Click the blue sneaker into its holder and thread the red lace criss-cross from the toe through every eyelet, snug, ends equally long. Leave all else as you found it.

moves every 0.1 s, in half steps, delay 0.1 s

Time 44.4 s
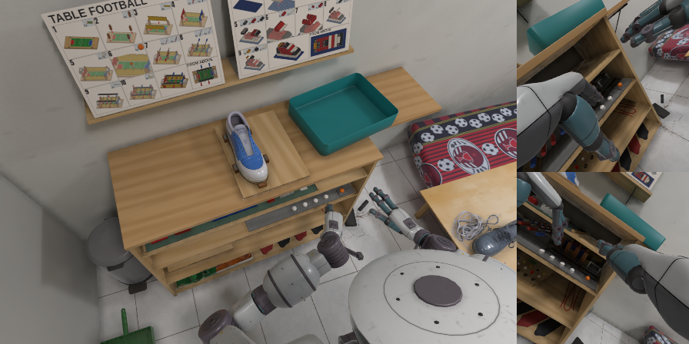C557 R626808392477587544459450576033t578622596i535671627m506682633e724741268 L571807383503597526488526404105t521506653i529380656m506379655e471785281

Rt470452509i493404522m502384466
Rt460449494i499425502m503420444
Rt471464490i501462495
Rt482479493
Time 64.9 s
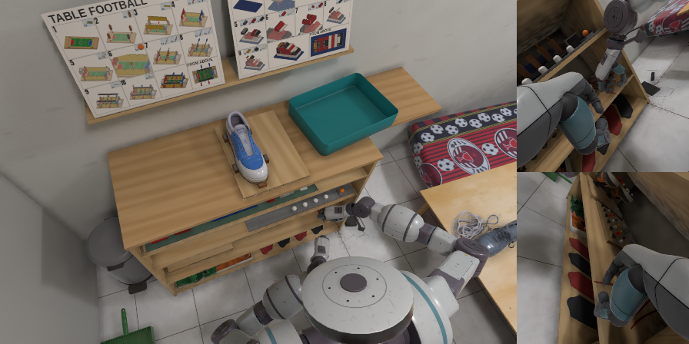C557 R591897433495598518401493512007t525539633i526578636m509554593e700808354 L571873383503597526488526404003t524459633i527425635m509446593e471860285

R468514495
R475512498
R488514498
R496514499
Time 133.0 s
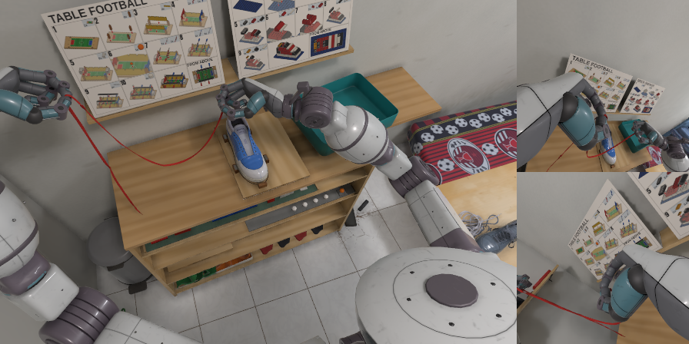C557 R472657400412514455454500589000t524550633i529564635m509556578e621722389 L408615364581550530533502406000t525451633i529436635m509444578e408686274

hold
hold
hold
hold
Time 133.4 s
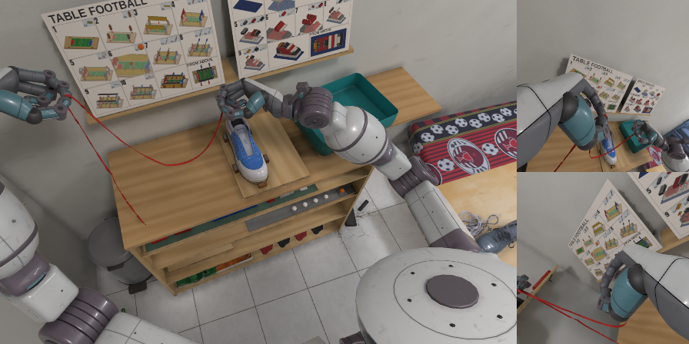C557 R472657400412514455455500589000t524550633i529564635m509556578e621722389 L408615363581550530534503406000t525451633i529436635m509444578e408686274

hold
hold
hold
hold
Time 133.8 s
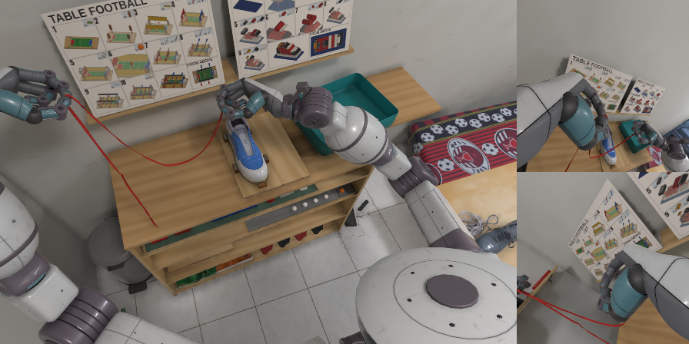C557 R472657400412514455455500589000t524550633i529564635m509556578e621722389 L408615363581550530534503406000t525451633i529436635m509444578e408686274

hold
hold
hold
hold
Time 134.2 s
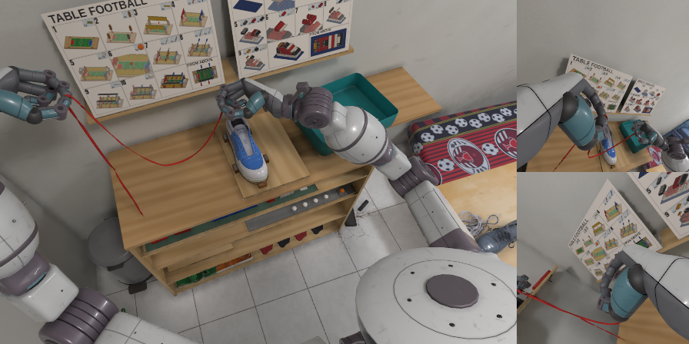C557 R472657400412514455455500589000t524550633i529564635m509556578e621722389 L408615363581550530534503406000t525451633i529436635m509444578e408686274

hold
hold
hold
hold
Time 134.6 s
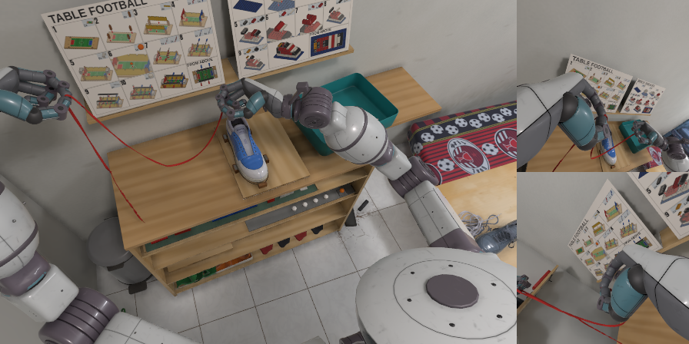C557 R472657400412514455455500589000t524550633i529564635m509556578e621722389 L408615363581550530534503406000t525451633i529436635m509444578e408686274

hold
hold
hold
hold
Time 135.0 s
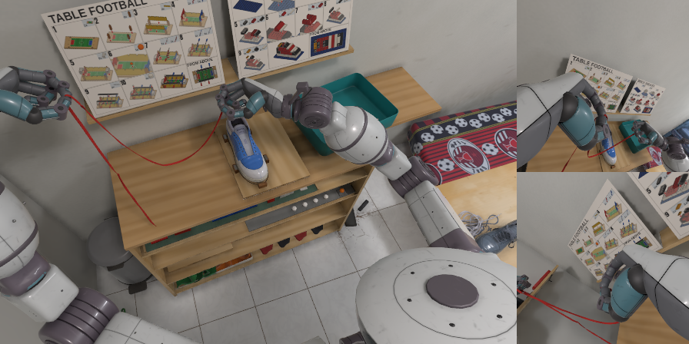C557 R472657400412514455455500589000t524550633i529564635m509556578e621722389 L408615363581550530534503406000t525451633i529436635m509444578e408686274

hold
hold
hold
hold
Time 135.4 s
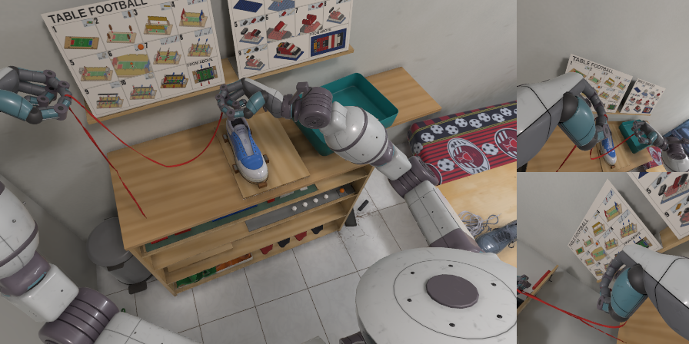C557 R472657400412514455455500589000t524550633i529564635m509556578e621722389 L408615363581550530534503406000t525451633i529436635m509444578e408686274

hold
hold
hold
hold
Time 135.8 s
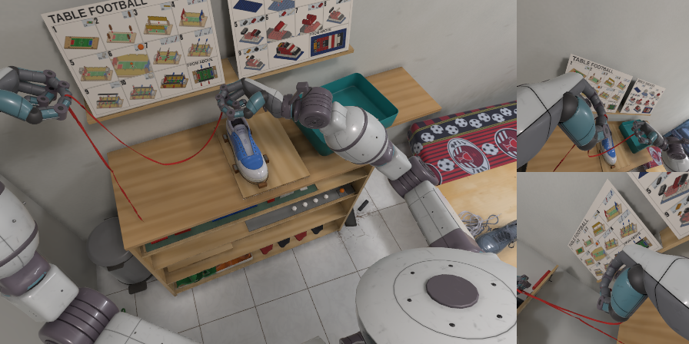C557 R472657400412514455455500589000t524550633i529564635m509556578e621722389 L408615363581550530534503406000t525451633i529436635m509444578e408686274

hold
hold
hold
hold
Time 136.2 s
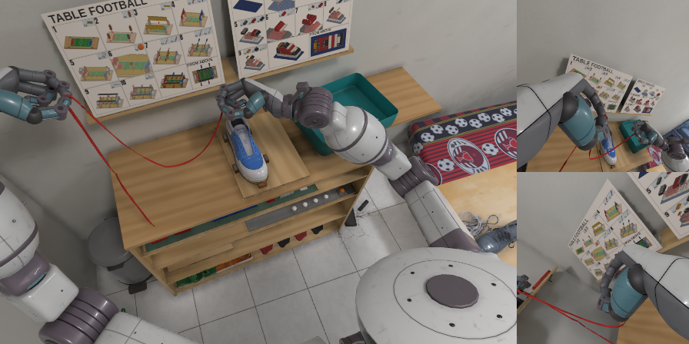C557 R472657400412514455455500589000t524550633i529564635m509556578e621722389 L408615363581550530534503406000t525451633i529436635m509444578e408686274

hold
hold
hold
hold
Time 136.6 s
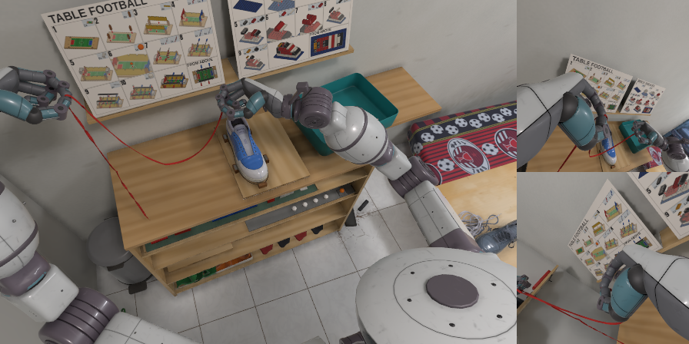C557 R472657400412514455455500589000t524550633i529564635m509556578e621722389 L408615363581550530534503406000t525451633i529436635m509444578e408686274

hold
hold
hold
hold
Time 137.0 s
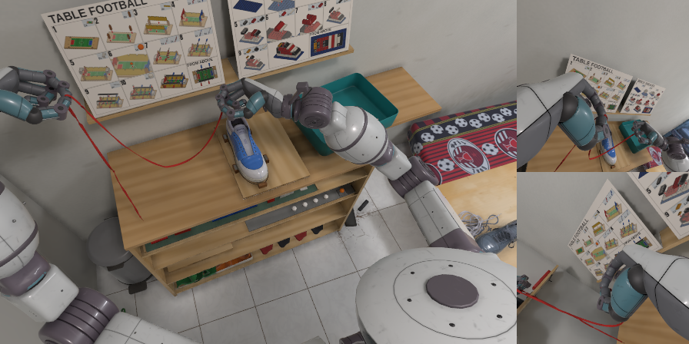C557 R472657400412514455455500589000t524550633i529564635m509556578e621722389 L408615363581550530534503406000t525451633i529436635m509444578e408686274

hold
hold
hold
hold
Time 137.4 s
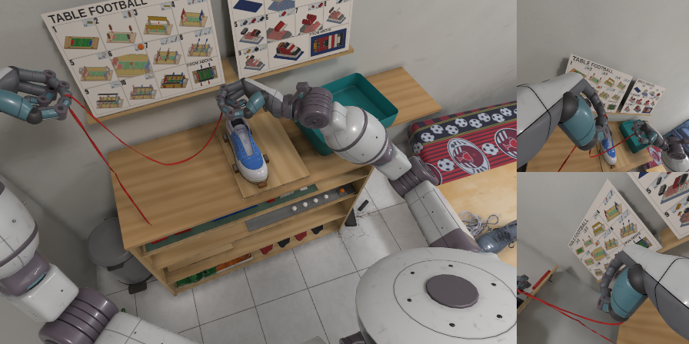C557 R472657400412514455455500589000t524550633i529564635m509556578e621722389 L408615363581550530534503406000t525451633i529436635m509444578e408686274

hold
hold
hold
hold
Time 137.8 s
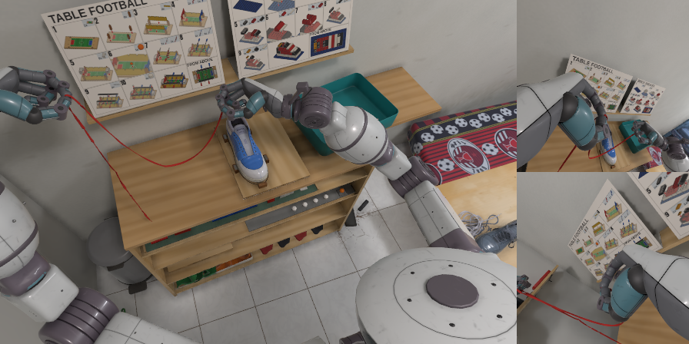C557 R472657400412514455455500589000t524550633i529564635m509556578e621722389 L408615363581550530534503406000t525451633i529436635m509444578e408686274

hold
hold
hold
hold
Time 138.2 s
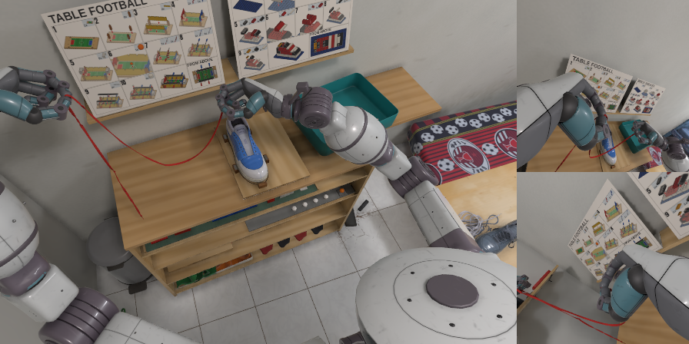C557 R472657400412514455455500589000t524550633i529564635m509556578e621722389 L408615363581550530534503406000t525451633i529436635m509444578e408686274

hold
hold
hold
hold
